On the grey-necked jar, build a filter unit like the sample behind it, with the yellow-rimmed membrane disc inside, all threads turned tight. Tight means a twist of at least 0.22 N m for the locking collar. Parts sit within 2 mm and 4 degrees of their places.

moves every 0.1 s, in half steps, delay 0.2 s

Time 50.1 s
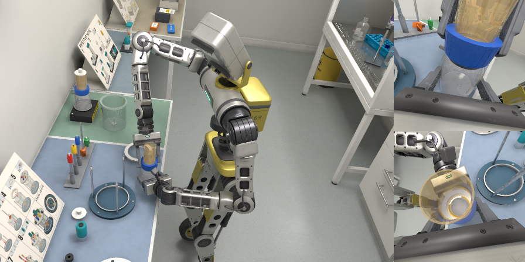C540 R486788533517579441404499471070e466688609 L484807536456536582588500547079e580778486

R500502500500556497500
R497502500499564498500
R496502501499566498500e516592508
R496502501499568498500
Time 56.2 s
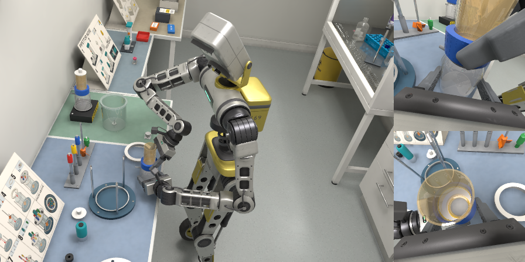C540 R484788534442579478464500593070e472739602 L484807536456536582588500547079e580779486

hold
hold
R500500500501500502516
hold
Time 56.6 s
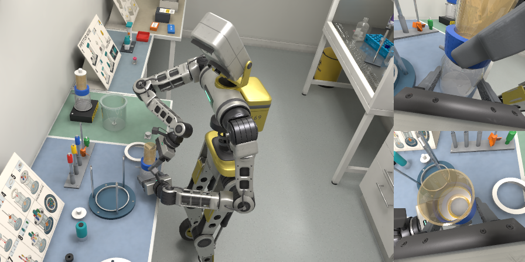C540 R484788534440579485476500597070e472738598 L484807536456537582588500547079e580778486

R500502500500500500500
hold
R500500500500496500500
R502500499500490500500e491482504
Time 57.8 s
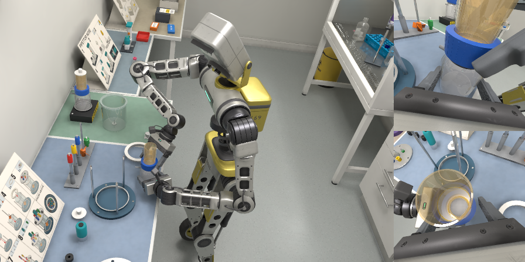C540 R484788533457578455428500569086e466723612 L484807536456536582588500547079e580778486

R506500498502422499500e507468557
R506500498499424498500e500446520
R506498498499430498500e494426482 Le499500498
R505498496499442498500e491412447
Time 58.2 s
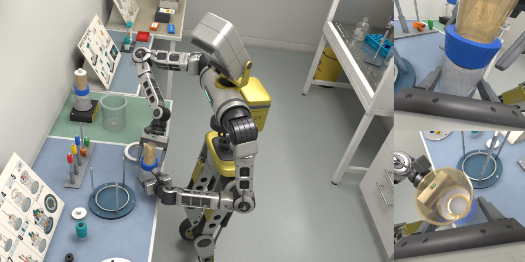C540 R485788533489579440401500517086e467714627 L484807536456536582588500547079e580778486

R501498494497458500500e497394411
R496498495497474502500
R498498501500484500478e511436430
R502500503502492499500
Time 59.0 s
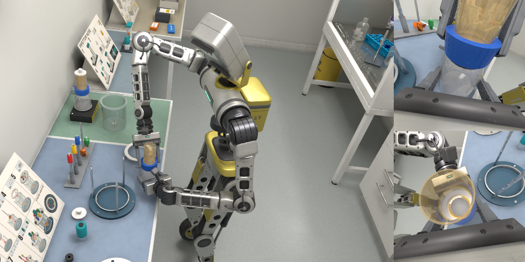C540 R485788533520578441406499467070e467687607 L484807536456536582588500547079e580779486

R501502502502518499500e492548553
R503504500500532497500e492598595
R501504502500544497500
R500504503500556497500e516626573
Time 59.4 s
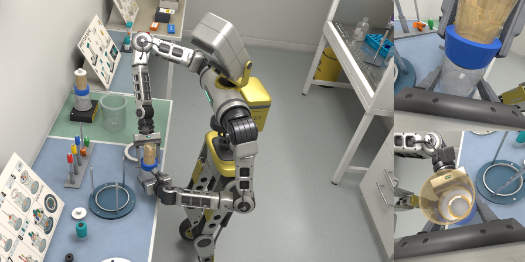C540 R485788533516579440404499474070e466692613 L484807536456536582588500547079e580778486

R497504502502564499500
R496504501499568498500e518594507
R496502501499568498500
R496502501499568498500
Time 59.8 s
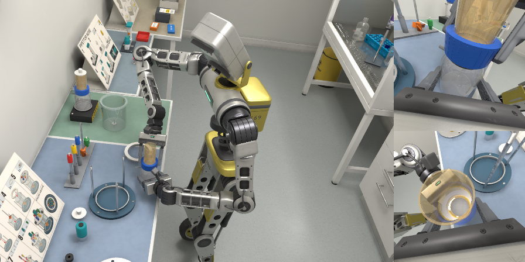C540 R485788533491579439401499513070e468718630 L485807536456536582588500547079e580778486

R496502501499568498500e510564446
R496502501500568500500
R497502502500568500500
R497502502499566498500e508530422
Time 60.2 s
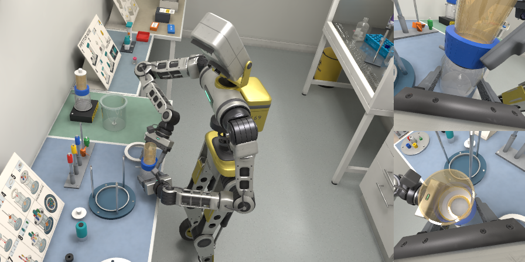C540 R485788533466578448416500555070e470734623 L485807536456536582588500547079e580779486

R498502501499558498500e498500420
R498502501500548500500e498492432
R498502501500536500500e501492450
R498502501500524500500e500494470
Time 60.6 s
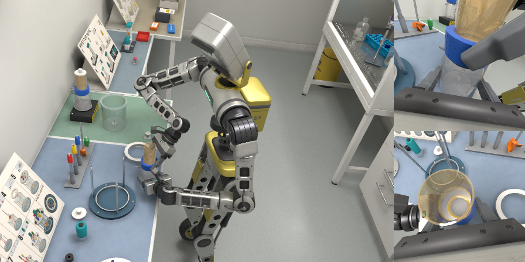C540 R484788534444579473457500590070e472740606 L485807536456536582588500547079e580779486

R500502500500514500500
Re499496491
hold
hold
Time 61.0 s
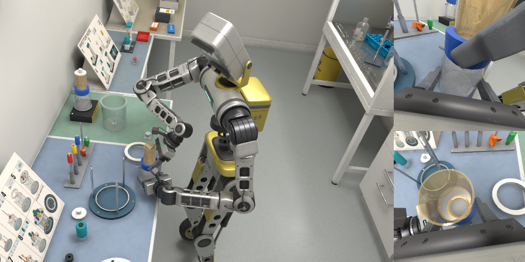C540 R484788534440578485476499597070e472739598 L485807536456536582588500547079e580778486

R500502500500498500516
hold
hold
hold
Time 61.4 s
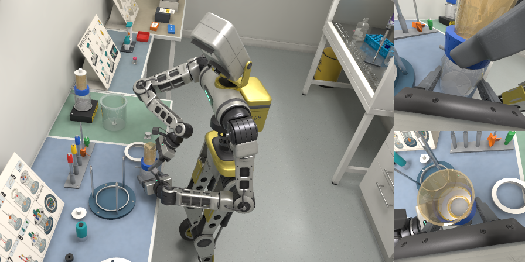C540 R484788534440578486476499597084e472739598 L485807536456536582588500547079e580779486

hold
R499500498498494501500
R499500498500486500500e489478508
R499500498500470500500e479454515
R500500497500454500500
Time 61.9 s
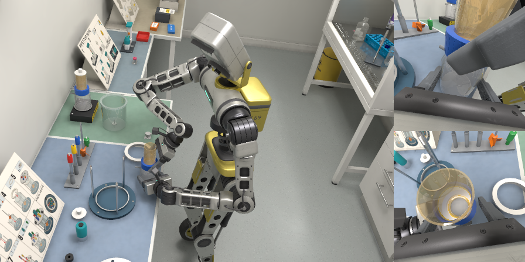C540 R484788534440578484474500597086e472738599 L485807536456536582588500547079e580778486

R502500499499440498500
R503500498499428498500e483442572
R503500498500422500500e489442580
R503500498500422500500
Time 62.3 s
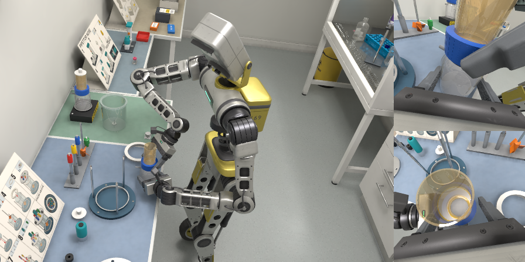C540 R484788533446578469450500587086e467729606 L485807536456536582588500547079e580779486

R503500498500422500500e503454575
R504500499502420499500e508466566
R507502500500422497500e505462538
R506500498499426498500e494434499
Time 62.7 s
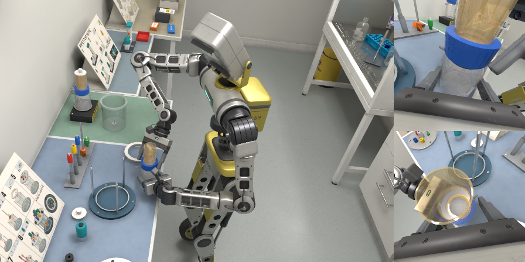C540 R484788533475578443408499539086e466717623 L485807536456536582588500547079e580778486

R505498496497436500500e491420467
R505496496497448500500
R499498496498466501500
R496498498500480503478
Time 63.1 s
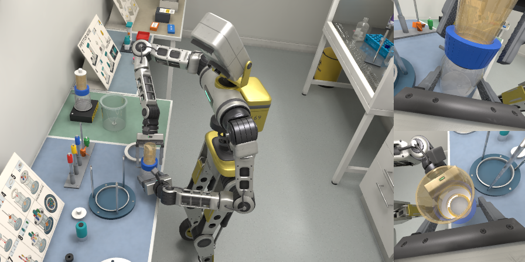C540 R486789533509579439401500485086e466704624 L485807536456536582588500547079e580778486

R502500503502490499500e510456446
R502500503502496499500
hold
hold
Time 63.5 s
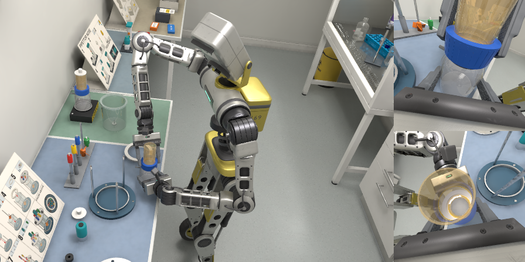C540 R485788533520578441405499467071e467687608 L484807536456536582588500547079e580778486

R502502499502506499492
R502502499502512499500
R503502500499524498500
R503502500499538498500e499614600
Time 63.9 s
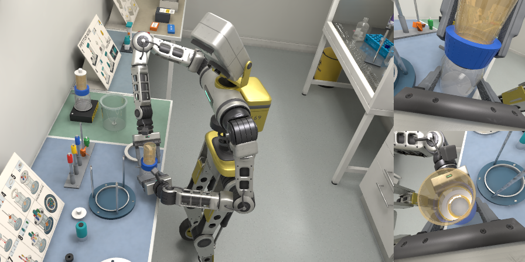C540 R485788533520578441405499468071e466688609 L484807536456537582588500547079e580778486

R500502500500550497500
R497502500500560497500
R496502501499566498500
R496502501499568498500e516586495
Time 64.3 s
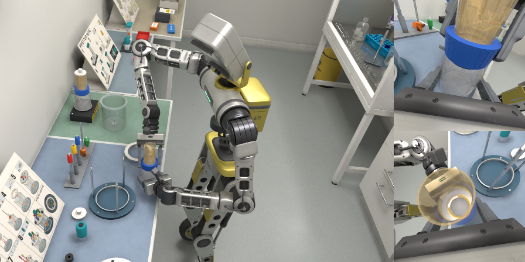C540 R485788533502579439400499495071e466709627 L485807536456536582588500547079e580779486

R496500501499568498500
R497500500499568498500
R497500500497568500500e511562440
R497500500498568501500
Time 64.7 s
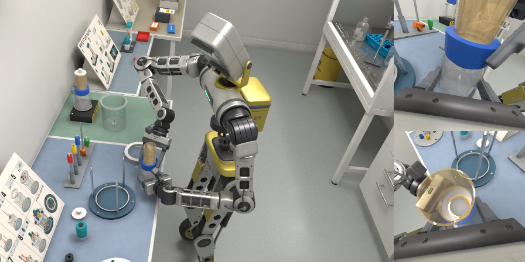C540 R485788533473579445410499544071e470729627 L484807536456536582588500547079e580778486

R498502501500564500500e511542427
R498502501499560498500e503514423
R500500503499552498500e498496430
R500500503500542500500e500494443
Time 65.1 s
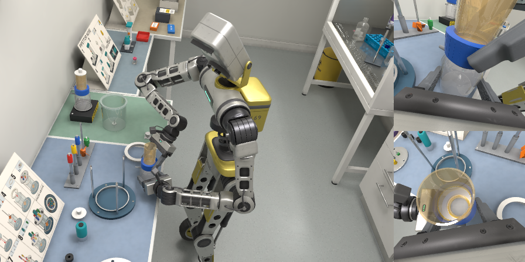C540 R484788533451579462438499579071e472741613 L485807536456536582588500547079e580778486

R498500501498530501500e501494460
R498500501500518500500e500492476
R500500500500508500500
hold
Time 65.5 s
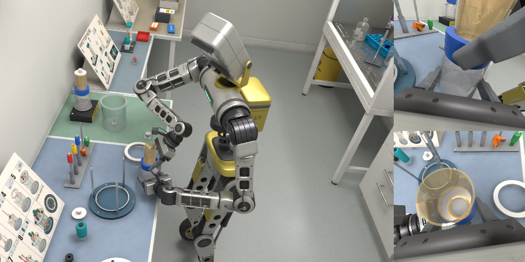C540 R484788534440578483472499596071e473740600 L485807536456536582588500547079e580778486

hold
R500500500500500500515
hold
hold
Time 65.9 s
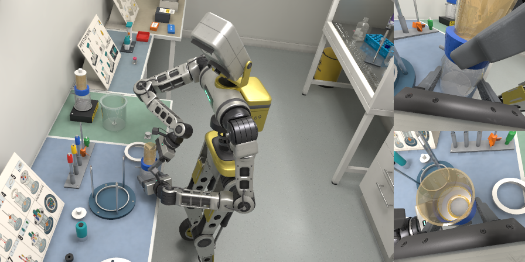C540 R484788534440578485476500597071e473740598 L485807536456536582588500547079e580778486

hold
R500500500500498500500
R500500500500490500500e491482504
R499500498500478500500e481462509
R499500498500462500500e476450525
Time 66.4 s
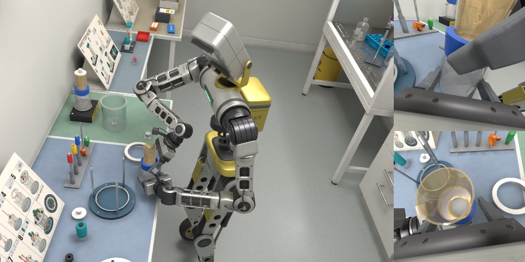C540 R484788534440578485475500597086e473740599 L485807536456536582588500547079e580778486

R500500497500446500500
R502500499499434498500
R503502498499426498500
R503500498500422500500
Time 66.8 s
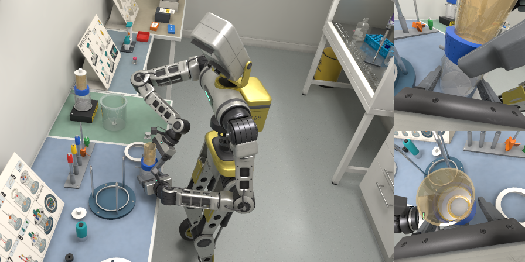C540 R484788533446578469450499587086e468730604 L485807536456536582588500547079e580779486

R503500498500420500500e498444576
R504500499500420497500e507460574
R504500499500420497500e508466556
R506500498499424498500e500450517
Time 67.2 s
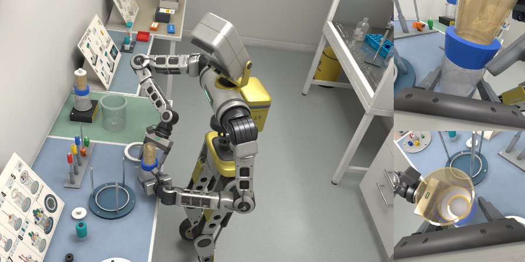C540 R484789533472578445411499545086e466718621 L485807536456536582588500547079e580779486

R506500498497430500500e491430481 Le500502500
R508498497497442500500e489412448
R501496494498458501500e494394413
R496498495500474503500e504400400
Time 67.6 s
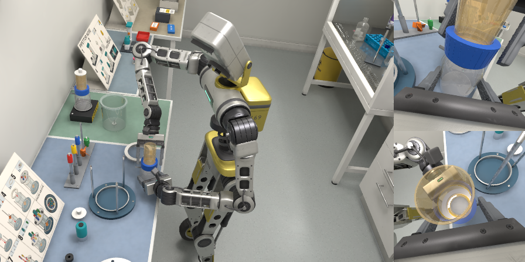C540 R486789533507579439400501490086e466707626 L485807536456536582588500547079e580778486

R498500501500486500479e511428423
R504500505502492499500
R502500503
R500500500500500500500
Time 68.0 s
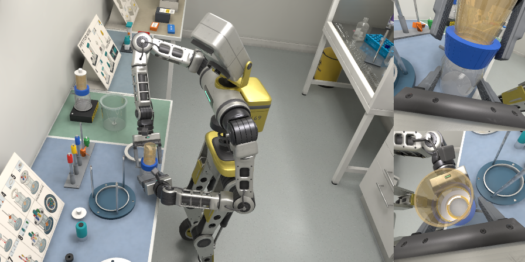C540 R485788533519578441405499468082e467688608 L485807536456536582588500547079e580779486

R502500499500504500500
R502500499500508500492
R502500499499518498500e490556564
R502500499499532498500
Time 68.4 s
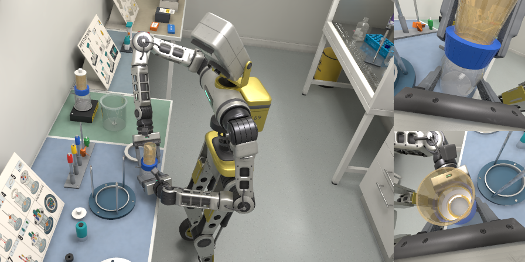C540 R486788533519579441405500468071e467687608 L484807536456536582588500547079e580779486

R500502500499546498500
R498502501499558498500e519630573
R497502500499564498500
R496502501499568498500
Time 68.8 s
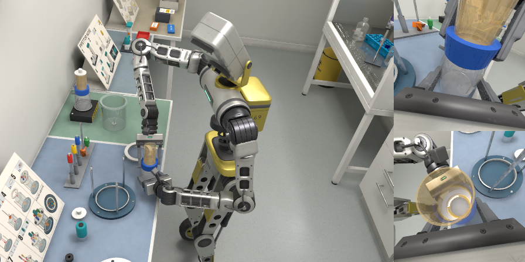C540 R486789533508579439401499486071e466707625 L485807536456537582588500547079e580778486

R496500501499568498500e515578479
R496500501500568500500
R497500500500562500500
R497500500498552501500
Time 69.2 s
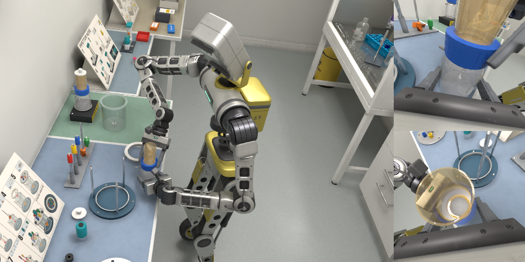C540 R485789533475579443408500540071e470728628 L485807536456536582588500547079e580779486

R498500501498542501500e508532457
R498500501498532501500
R498500501500526500500
R498500501500524500500
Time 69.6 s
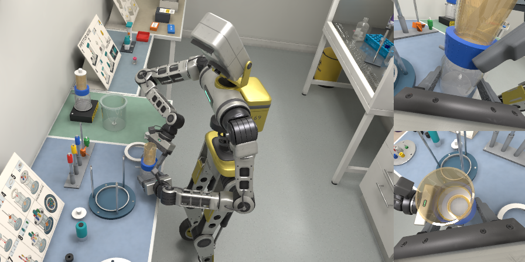C540 R484789533455579458431500573071e472739618 L485807536456536582588500547079e580778486

R498500501500524500500e498502467
R498500501500524500500e491488460
R498500501500524500500e491484460
R498500501500524500500e493484460
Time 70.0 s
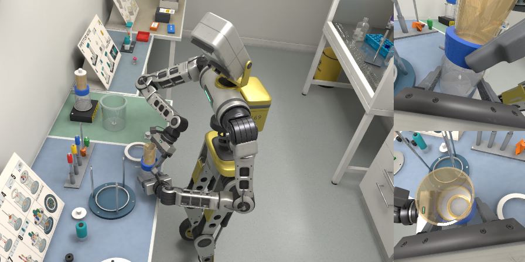C540 R484789534448579466446500584071e473742612 L485807536457536583589500546079e580778486

R498500501500524500500e496488464
R498500501500520500500
R498500501500516500500e501496477
hold
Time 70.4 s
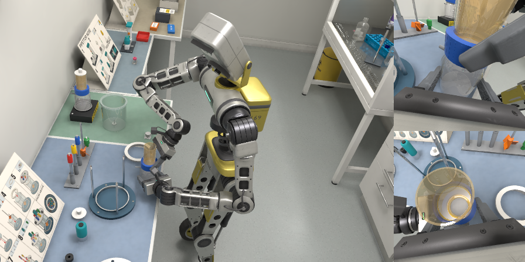C540 R484789534444579475459500591071e471738604 L485807536458536583589500546079e579779486

hold
R500500500501504502515 L499502498499496498528
hold
R502500499500502500500
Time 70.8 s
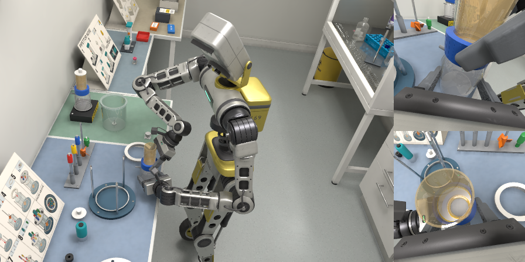C540 R484789534442579478464500593071e471737602 L485807536458536583589500545079e579778486

L498498501
hold
hold
hold
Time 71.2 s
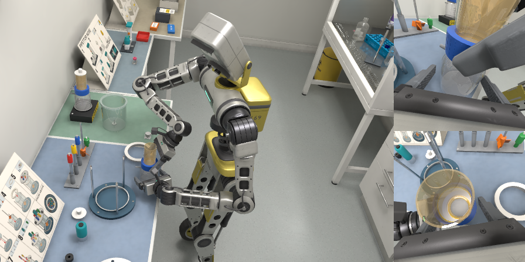C540 R484788534442578479466500594086e471738601 L485807536457537582588499547107e580778486

Le498494474
Le492484439
Le484478420
L500500500e478474422
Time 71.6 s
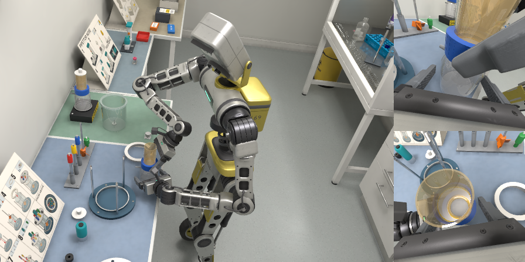C540 R484788534442578479466500594086e471738601 L484807536457537582588499547107e580778484

Le473470426
Le469466431
Le467466438
Le466466446
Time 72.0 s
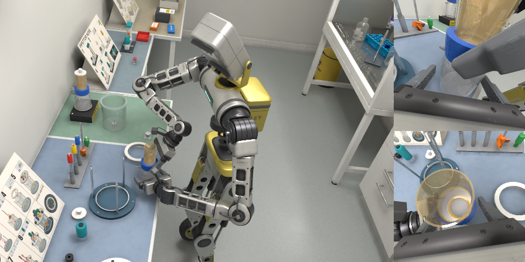C540 R484789534442579479466500594086e471738601 L484807536457537582588499547107e575772467

Le463466453
Le462466458
Le464468464
Le466470470
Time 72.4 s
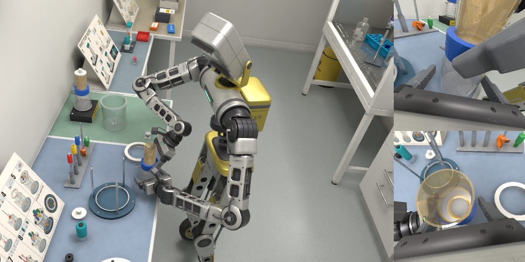C540 R484788534442578479466500594086e471738601 L484807536457537582588499547107e567765455

Le467472475
L502500499e475480483
Le490490493
hold
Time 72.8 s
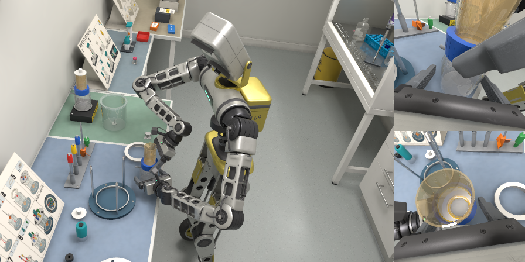C540 R484789534442579479466500594086e471738601 L484807536456537582588499547107e559758448

hold
R508490504e494486492 L506496491
R516474505e487466479 L512488476
R521448505e482440469 L521478455
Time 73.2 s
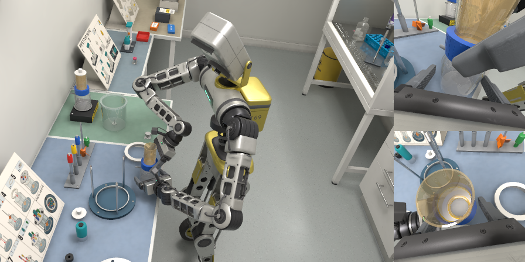C540 R484788534442579479466500594086e471738601 L485807536457537582588499547107e558757447

R514430505e480412465 L525466440500498500500
R475426496e478390487 L506444441496494495500
R434434484e479404523 L482426451493488490500
R413444482500498500500e487436544 L465420462492486489500e468416456
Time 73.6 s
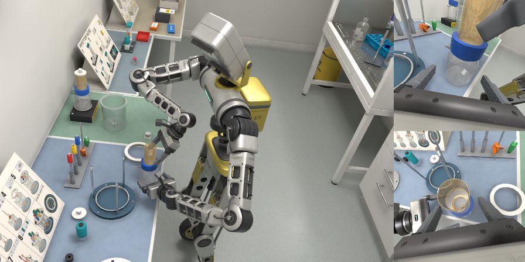C540 R487776535442578479465500594086e468725596 L489801525456538581588499548107e565752442

R412452488e492456550 L458422469492486489500e465424469
R410458499500498500500e496464555 L453424473491484487500e466434478
R407466511e499472563 L450424472492484486500e475450486
R407480528500498500500e503482572 L448424469491482484500e479460491
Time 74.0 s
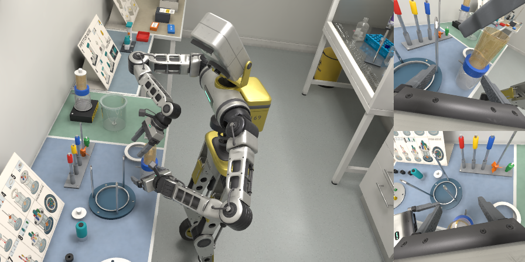C540 R469764531442578478465500594086e464709603 L482783517451547574582496557107e560734432

R408496547e507492581 L442424465488480484500e485480493
R417516566500498500500e513504589 L436428460487478482500e466474500
R432532580e520514592 L432432458487476482500e452466503
R449544582498498501500e523516590 L425438455487476482460
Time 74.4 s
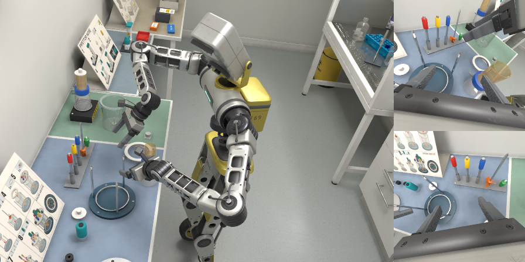C540 R448761539442579478463500593086e465705618 L470767509448558562573492568107e555726430

R462546580 L421448453487478482460
R471538566500498500500 L418464449488480484460
R480528544 L413482445487480485472
R489516523 L413508445485478483500
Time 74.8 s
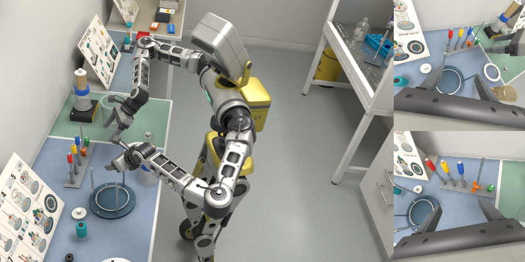C540 R437770556443578476462500593086e470708637 L453754499447571547559490580067e543719432

L416532445487478482500
L427558451484476482500
R500500500 L445582461484476482500
L464598474485476483500
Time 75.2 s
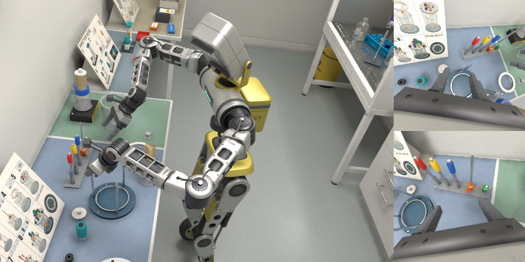C540 R435773561443578476462500592086e472710643 L435757487451582531544491590047e528718438

L483608483485478483500
L493606490487482485500
L498598494489484488500
L499578498492488493500
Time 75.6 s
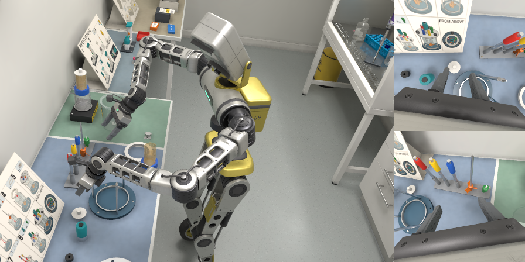C540 R435773561443578476462500592086e472710643 L428778482459590514527497596047e518722446

L497548500
L497524500
L498510501499500498500
L498504501
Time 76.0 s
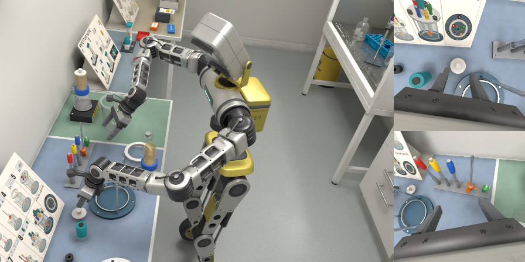C540 R435773561443578476462500592086e472710643 L427793481463592508520500598047e514728452

L498500501500500500500
hold
hold
L498510501
L496522501
